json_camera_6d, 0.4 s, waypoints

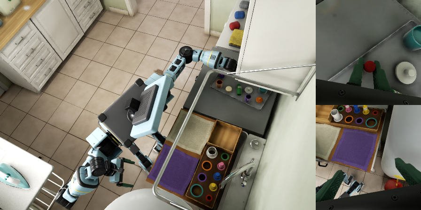R -139 364 1302, 70 35 63, 0 88 -48, 110. L 626 -207 1787, 69 29 66, 10 87 -49, 20. Base. Camera 1596, -16 -47 -87
{"right": {"position": [-0.139, 0.364, 1.302], "rotation": [0.716, -0.334, -0.613, -0.003, 0.877, -0.481], "gripper": 0.110}, "left": {"position": [0.626, -0.207, 1.787], "rotation": [0.716, -0.405, -0.569, 0.102, 0.867, -0.488], "gripper": 0.020}, "base": [0.000, 0.000, 0.000]}

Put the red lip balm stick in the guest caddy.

{"right": {"position": [-0.139, 0.364, 1.302], "rotation": [0.716, -0.334, -0.613, -0.003, 0.877, -0.481], "gripper": 0.110}, "left": {"position": [0.625, -0.209, 1.784], "rotation": [0.716, -0.406, -0.568, 0.103, 0.866, -0.489], "gripper": 0.015}, "base": [0.000, 0.000, 0.000]}
